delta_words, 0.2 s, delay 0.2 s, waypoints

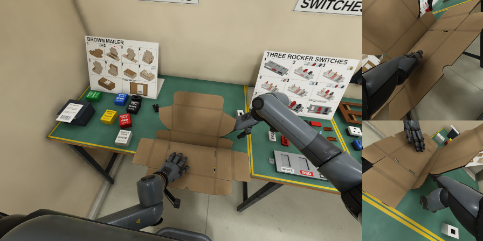R 272 636 406, 23 97 -5, -96 23 17, 77, tips 21 57 116, 34 147 91, 6 153 102, -22 144 97. L -35 710 240, 0 100 4, -41 3 -91, 30, tips 58 -103 74, 34 -144 95, 6 -154 97, -22 -144 96. Base. Head 10 52. Camera 1514, 0 79 62, 100 0 0

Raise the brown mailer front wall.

R right 61 down 4 near 3 cw 1 tipright 1 close 1t500500500i500498503m500500501r500500500 L left 1 down 4 near 2 tipnear 2 tipleft 1 close 15t500499500i500502502m500509511r500500501 B500500500
